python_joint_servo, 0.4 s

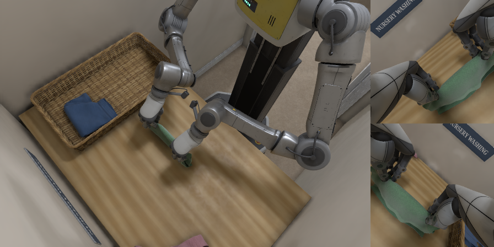R joints 25 16 -53 104 4 -80 48, 560 -8 96, -4 -1 -100, 96 26 -4, 3, tips 16 37 136, 25 54 136, 6 57 137, -11 51 132. L joints 25 38 -58 115 7 -79 70, 545 150 96, -4 0 -100, -100 0 4, 2, tips 16 -38 136, 26 -57 136, 6 -56 137, -11 -51 131. Torso joints 872. Base. Camera 809 440 1089, -31 -34 -89, -80 60 6
right.servo_j([0.432, 0.276, -0.920, 1.811, 0.067, -1.392, 0.836])
right.gripper.move(0.003)
right.move_thumb(0.016, 0.037, 0.136)
right.move_index(0.025, 0.054, 0.136)
right.move_middle(0.006, 0.057, 0.137)
right.move_ring(-0.011, 0.051, 0.132)
left.servo_j([0.428, 0.664, -1.020, 2.011, 0.130, -1.381, 1.220])
left.gripper.move(0.002)
left.move_thumb(0.016, -0.038, 0.136)
left.move_index(0.026, -0.057, 0.136)
left.move_middle(0.006, -0.056, 0.137)
left.move_ring(-0.011, -0.051, 0.131)
torso.move(0.872)
base.move(0.000, 0.000, 0.000)

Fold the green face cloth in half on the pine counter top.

right.servo_j([0.415, 0.292, -0.937, 1.853, 0.056, -1.410, 0.853])
right.gripper.move(0.000)
right.move_thumb(0.019, 0.060, 0.128)
right.move_index(0.022, 0.042, 0.131)
right.move_middle(0.006, 0.049, 0.132)
left.servo_j([0.415, 0.667, -1.024, 2.036, 0.118, -1.397, 1.227])
left.gripper.move(0.000)
left.move_thumb(0.019, -0.062, 0.128)
left.move_index(0.023, -0.044, 0.132)
left.move_middle(0.006, -0.047, 0.132)
